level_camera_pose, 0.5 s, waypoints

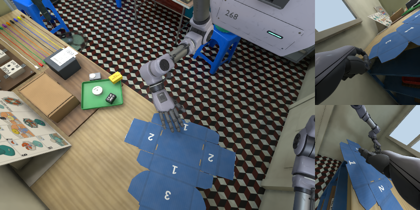R 91 656 274, 16 95 -29, 45 -33 -83, 41, tips 74 87 83, 30 139 103, 5 147 108, -19 138 104, -43 116 93. L 241 685 -182, -44 90 -1, 90 44 2, 0, tips 33 -78 95, 26 -110 121, 5 -40 64, -11 -37 59, -27 -36 55. Base. Camera 1506, 5 89 45, 100 -6 0
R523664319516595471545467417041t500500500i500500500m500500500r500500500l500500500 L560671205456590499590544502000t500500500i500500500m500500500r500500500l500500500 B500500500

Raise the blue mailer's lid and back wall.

R523670319515595471544467416029t481517491i500504495m500506494r499507493l499506493 L557676204455589499589545501000i500501501
